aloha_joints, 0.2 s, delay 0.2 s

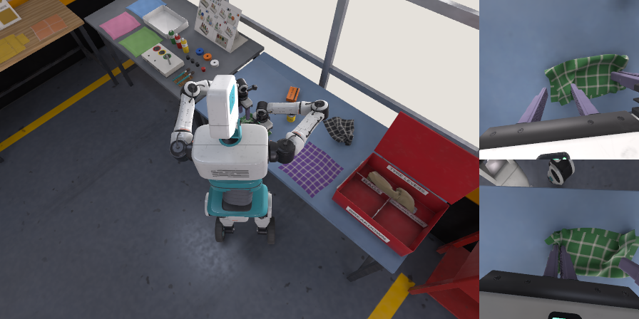R joints 85 39 -101 118 -101 79 -50, 369 -133 14, 1 0 -100, 76 65 1, 6. L joints 104 0 -120 72 114 -67 14, 494 -16 55, 0 0 -100, -75 -66 0, 60. Torso joints 354. Base. Camera -618 -163 1489, 48 10 -87, 5 -100 -8
[1.817, 0.002, -2.103, 1.265, 1.996, -1.163, 0.251, 0.47, 1.478, 0.680, -1.766, 2.067, -1.762, 1.379, -0.868, 0.05, 0.354, 0.000, 0.000, 0.000]

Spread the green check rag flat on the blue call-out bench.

[1.817, 0.003, -2.103, 1.266, 1.996, -1.163, 0.252, 0.47, 1.495, 0.683, -1.752, 2.074, -1.736, 1.398, -0.868, 0.05, 0.354, 0.000, 0.000, 0.000]
